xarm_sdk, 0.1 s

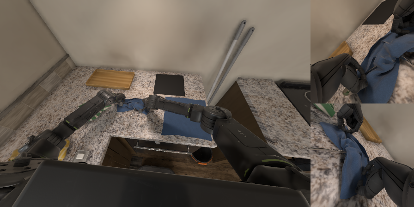R 526 112 916, 0 0 -100, 85 52 0, 7, tips 14 25 91, 15 53 92, 5 36 62, -8 34 55, -18 33 50. L 542 283 928, 0 0 -100, -99 14 0, 0, tips 15 -31 91, 16 -43 91, 5 -38 54, -8 -35 49, -18 -35 44. Base. Head 6 54. Camera 127 9 1540, 58 6 -81, 10 -100 0
right.set_servo_cartesian([526.3, 112.0, 915.7, -179.9, -0.2, 121.5])
right.set_gripper_position(75)
right.move_thumb(14.1, 25.2, 90.7)
right.move_index(14.8, 53.3, 91.6)
right.move_middle(5.3, 36.5, 62.4)
right.move_ring(-8.2, 33.8, 55.4)
right.move_little(-18.0, 32.8, 50.2)
left.set_servo_cartesian([541.6, 282.8, 928.5, 180.0, -0.2, -98.2])
left.set_gripper_position(0)
left.move_thumb(14.8, -31.2, 91.5)
left.move_index(16.0, -42.8, 91.3)
left.move_middle(5.4, -37.7, 53.8)
left.move_ring(-8.1, -35.0, 48.5)
left.move_little(-18.1, -34.6, 43.6)
base.move(0.0, 0.0, 0.0)
head.move(5.7, 54.3)

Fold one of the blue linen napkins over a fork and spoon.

right.set_servo_cartesian([526.6, 111.7, 915.2, -179.9, -0.2, 121.5])
right.move_thumb(14.2, 24.9, 90.1)
right.move_index(14.4, 52.8, 91.8)
right.move_middle(5.2, 36.5, 63.0)
right.move_ring(-8.6, 33.9, 55.7)
right.move_little(-17.8, 32.8, 50.5)
left.set_servo_cartesian([542.3, 288.3, 928.5, 180.0, -0.2, -98.3])
left.set_gripper_position(4)
left.move_thumb(15.3, -37.4, 88.5)
left.move_index(16.7, -38.5, 88.7)
left.move_middle(5.4, -37.8, 53.7)
left.move_ring(-8.2, -34.5, 49.2)
left.move_little(-17.6, -33.9, 44.1)
base.move(0.1, 0.0, 0.0)
